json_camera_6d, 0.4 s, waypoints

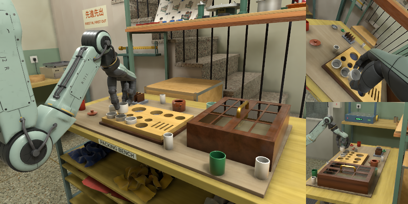R -119 3 805, 4 95 30, 47 -28 84, 38, tips 19 25 148, 31 83 150, 8 83 150, -13 52 67. Base. Camera 351, -5 -96 -29
{"arm": {"position": [-0.119, 0.003, 0.805], "rotation": [-0.883, -0.104, 0.457, 0.467, -0.280, 0.839], "gripper": 0.038, "thumb": [0.019, 0.025, 0.148], "index": [0.031, 0.083, 0.150], "middle": [0.008, 0.083, 0.150], "ring": [-0.013, 0.052, 0.067]}, "base": [0.000, 0.000, 0.000]}

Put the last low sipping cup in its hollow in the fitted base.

{"arm": {"position": [-0.053, 0.024, 0.770], "rotation": [-0.797, -0.136, 0.589, 0.602, -0.264, 0.754], "gripper": 0.024, "thumb": [0.020, 0.035, 0.147], "index": [0.030, 0.078, 0.149], "middle": [0.008, 0.078, 0.148], "ring": [-0.013, 0.051, 0.067]}, "base": [0.000, 0.000, 0.000]}
